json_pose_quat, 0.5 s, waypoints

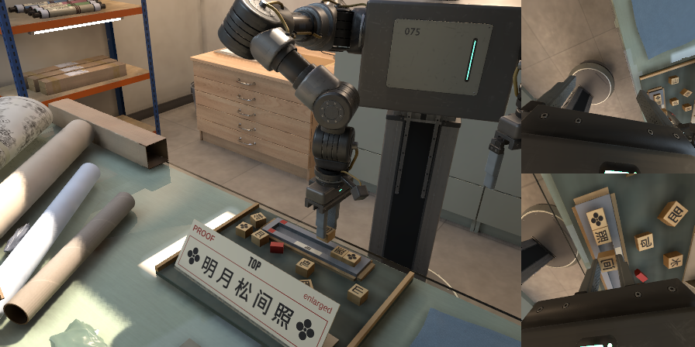R 472 -172 83, 0 0 -100, 92 -40 0, 29. L 431 173 255, 0 0 -100, 58 -82 0, 110. Camera 1316 -33 678, -83 -29 -48, -33 94 0
{"right": {"position": [0.472, -0.172, 0.083], "rotation": [0.001, 0.836, 0.549, 0.002], "gripper": 0.029}, "left": {"position": [0.431, 0.173, 0.255], "rotation": [0.001, -0.953, -0.302, 0.001], "gripper": 0.110}}

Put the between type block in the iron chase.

{"right": {"position": [0.471, -0.173, 0.059], "rotation": [0.001, 0.824, 0.566, 0.002], "gripper": 0.020}, "left": {"position": [0.431, 0.173, 0.254]}}
